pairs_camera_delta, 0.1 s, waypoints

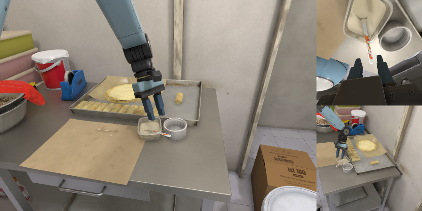R -7 30 650, 26 94 22, 77 -34 53, 34. Camera 471, -4 -86 -50

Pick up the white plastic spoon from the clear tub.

position x=+21 y=+50 z=+2 rotation rx=+0.0 ry=-0.1 rz=+0.0
